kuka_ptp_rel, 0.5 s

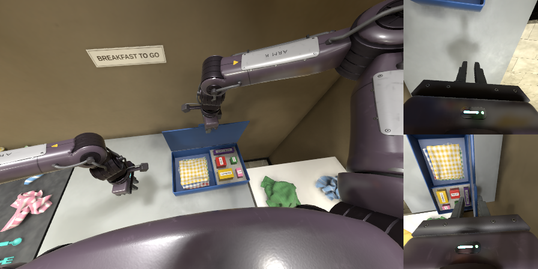R joints 115 24 -120 104 -64 8 77, 501 -87 338, 17 1 -99, 98 3 17, 30. L joints 97 64 -124 128 -66 -14 62, 329 250 215, 0 0 -100, -100 -2 0, 17. Torso joints 907. Base. Head -8 54. Camera 129 -8 809, 58 -8 -81, -14 -99 0

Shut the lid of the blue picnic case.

R: PTP_REL {A1 -0.12, A2 2.50, A3 0.25, A4 10.57, A5 0.38, A6 -8.34, A7 7.10}
L: PTP_REL {A1 0.02, A2 -0.03, A3 0.02, A4 -0.03, A5 -0.03, A6 0.05, A7 0.01}
